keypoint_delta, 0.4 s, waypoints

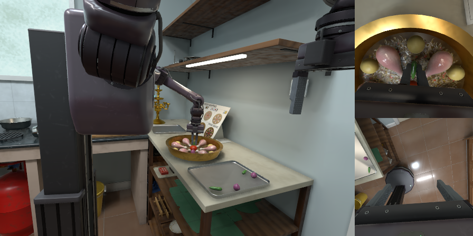R 255 36 299, 0 100 0, 16 0 -99, 110. L 130 371 1116, -1 100 -1, 99 0 -14, 13. Base. Camera 410, 1 19 98, 100 -5 0

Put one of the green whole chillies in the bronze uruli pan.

R500500499499500500499500500 L499508499509501500493501502 B500500500
